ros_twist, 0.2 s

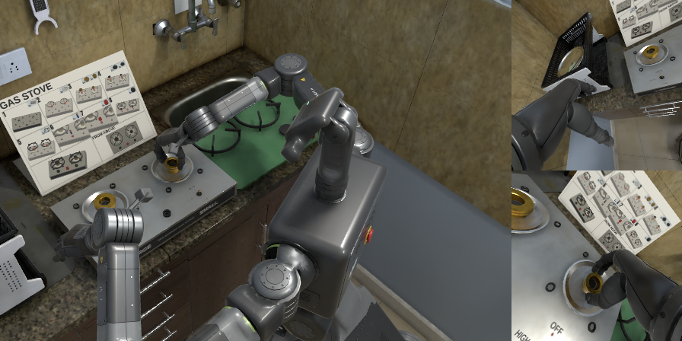R 520 -153 929, 0 0 -100, 100 -8 0, 45, tips 15 14 124, 24 73 126, 6 76 125, -10 42 56, -22 42 51. L 395 309 1111, 0 0 -100, -100 0 0, 96, tips 15 12 123, 21 -106 124, 4 -106 125, -13 -107 122, -28 -104 102. Base. Camera -129 724 2039, 27 -63 -72, -89 -45 6

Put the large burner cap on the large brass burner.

right_twist: {linear: {x: -0.035, y: -0.063, z: 0.105}, angular: {x: 0.00, y: 0.01, z: 0.15}}
right_gripper: {position: 0.067}
right_thumb: {thumb_x: 0.000, thumb_y: -0.034, thumb_z: 0.000}
right_index: {index_x: 0.000, index_y: 0.049, index_z: 0.000}
right_middle: {middle_x: 0.000, middle_y: 0.043, middle_z: 0.000}
right_ring: {ring_x: 0.000, ring_y: -0.003, ring_z: 0.021}
right_little: {little_x: 0.002, little_y: -0.006, little_z: 0.019}
left_twist: {linear: {x: 0.002, y: 0.000, z: -0.001}, angular: {x: 0.00, y: 0.00, z: 0.00}}
left_gripper: {position: 0.096}
left_thumb: {thumb_x: 0.000, thumb_y: 0.000, thumb_z: 0.000}
left_index: {index_x: 0.000, index_y: 0.000, index_z: 0.000}
left_middle: {middle_x: 0.000, middle_y: 0.000, middle_z: 0.000}
left_ring: {ring_x: 0.000, ring_y: 0.000, ring_z: 0.000}
left_little: {little_x: 0.000, little_y: 0.000, little_z: 0.000}
cmd_vel: {linear: {x: 0.000, y: 0.000}, angular: {z: 0.00}}
